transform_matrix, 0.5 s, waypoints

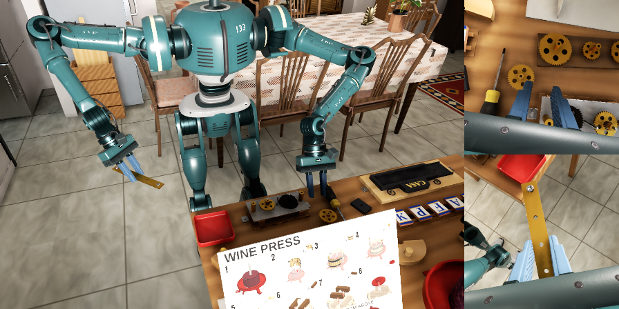R 339 -351 147, 35 36 -86, 71 -70 -1, 24. L 541 182 110, 50 -5 -86, -10 -100 0, 29. Base. Camera 1154 -261 816, -76 21 -61, 28 96 -1
right matrix: 0.609 0.710 0.354 0.339 0.609 -0.705 0.365 -0.351 0.508 -0.006 -0.861 0.147; gripper: 0.024
left matrix: 0.860 -0.099 0.501 0.541 -0.084 -0.995 -0.053 0.182 0.504 0.004 -0.864 0.110; gripper: 0.029
base: 0.000 0.000 0.000

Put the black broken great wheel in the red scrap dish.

right matrix: 0.609 0.710 0.355 0.339 0.609 -0.705 0.365 -0.351 0.509 -0.006 -0.861 0.148; gripper: 0.001
left matrix: 0.836 -0.245 0.492 0.490 -0.210 -0.970 -0.126 0.116 0.508 0.002 -0.862 0.088
